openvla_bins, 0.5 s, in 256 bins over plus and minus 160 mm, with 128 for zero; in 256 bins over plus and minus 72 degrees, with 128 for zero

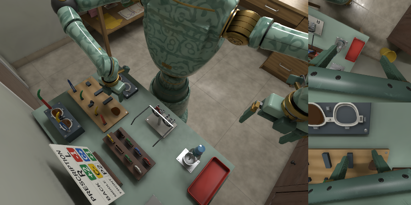R -187 -30 815, -6 50 86, 85 48 -22, 59. L 319 78 497, -6 50 86, 85 48 -22, 110. Base. Camera 759, 6 -50 -86

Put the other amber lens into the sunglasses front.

131 168 104 131 105 89 137 128 128 128 128 128 128 255 128 128 128
